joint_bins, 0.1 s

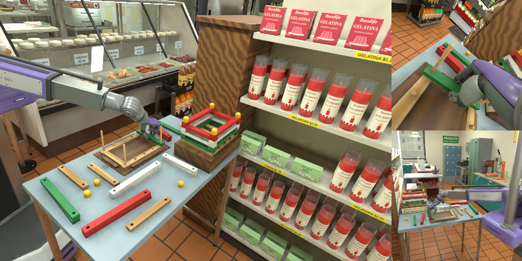R joints -22 79 174 36 -59 -67, 662 353 38, 0 2 -100, 25 97 2, 19, tips 16 31 122, 24 65 123, 7 65 123, -8 29 64, -17 31 56. Torso joints 704. Base. Camera 1197 -479 656, -29 81 -50, 92 39 9

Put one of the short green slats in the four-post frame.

128 128 128 128 128 128 37 127 122 130 129 132 129 128 131 129 128 128 129 128 128 128 128 128 128 128
